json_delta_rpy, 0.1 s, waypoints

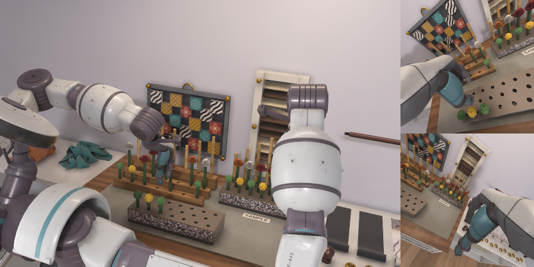R 488 -627 370, 0 0 -100, 100 0 0, 119, tips 21 -14 152, 30 130 154, 6 130 155. L 610 -186 183, -3 1 -100, -99 -15 3, 38, tips 21 -29 153, 34 -87 154, 9 -87 154. Base. Camera -540 -725 860, 87 31 -38, 36 -93 5

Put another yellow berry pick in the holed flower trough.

{"right": {"position": {"x": 0.2, "y": 0.4, "z": 0.1}, "rotation": {"roll": 0.0, "pitch": 0.1, "yaw": 0.0}}, "left": {"position": {"x": 89.7, "y": 35.5, "z": 26.7}, "rotation": {"roll": -1.1, "pitch": 0.4, "yaw": 0.9}, "thumb": {"thumb_x": 0.2, "thumb_y": 0.0, "thumb_z": 0.0}, "index": {"index_x": 0.0, "index_y": 0.2, "index_z": 0.0}, "middle": {"middle_x": 0.1, "middle_y": -0.4, "middle_z": -0.4}}, "base": {"forward": 0.0, "left": -0.5, "turn_left": 0.0}}
